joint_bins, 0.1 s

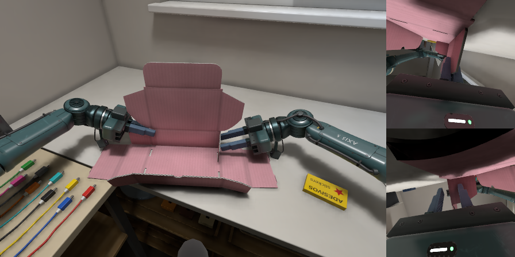R joints 57 45 -67 83 -45 54 -80, 516 -94 33, 5 93 -37, -100 5 -1, 34. L joints 59 42 -62 71 139 -70 95, 533 124 60, -5 -95 -31, 100 -5 -1, 3. Torso joints 245. Base. Head 0 40. Camera 114 0 423, 77 0 -64, 0 -100 0

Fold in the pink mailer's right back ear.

129 125 127 127 126 125 130 1 128 128 128 128 128 128 128 0 128 128 128 128 128 128
